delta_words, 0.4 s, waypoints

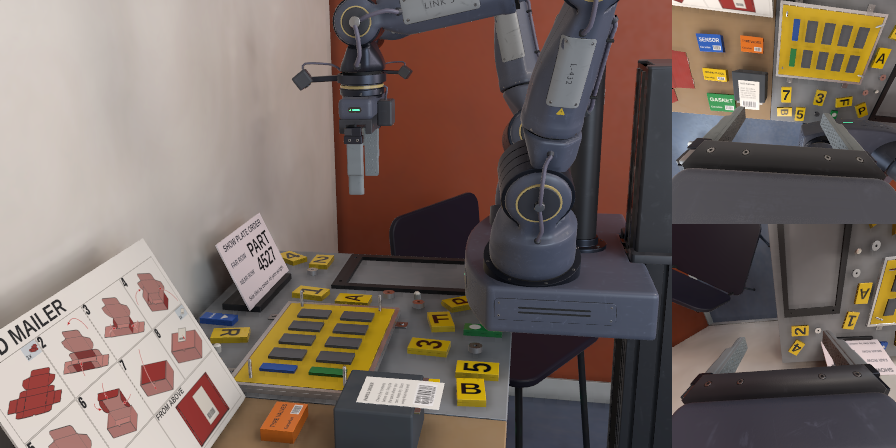R 68 311 1782, 0 100 0, -22 0 -97, 110. L 33 257 1121, 0 100 0, 22 0 97, 110. Base. Camera 1413, -1 28 96, 100 4 0

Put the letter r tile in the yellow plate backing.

R left 31 down 38 cw 2 close 40 L left 26 down 29 away 23 close 40 B500500500
